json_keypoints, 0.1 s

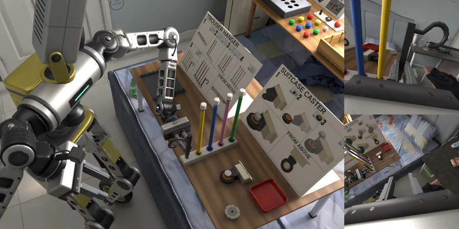R 376 -278 760, 57 30 -77, 48 -88 1, 38. L 417 146 391, 77 -64 -3, -64 -77 0, 15. Base. Camera 681 -559 1455, -27 59 -76, 91 42 0
{"right": {"points": [308.1, -314.3, 851.6, 362.2, -252.6, 759.4, 389.8, -303.4, 759.7]}, "left": {"points": [324.7, 222.9, 394.8, 405.9, 132.9, 390.8, 428.2, 159.7, 390.9]}, "base": [0.0, 0.0, 0.000]}

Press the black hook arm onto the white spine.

{"right": {"points": [308.4, -314.1, 851.7, 362.4, -252.4, 759.5, 390.0, -303.1, 759.8]}, "left": {"points": [323.4, 224.1, 393.0, 409.1, 139.6, 388.0, 421.9, 155.0, 388.0]}}
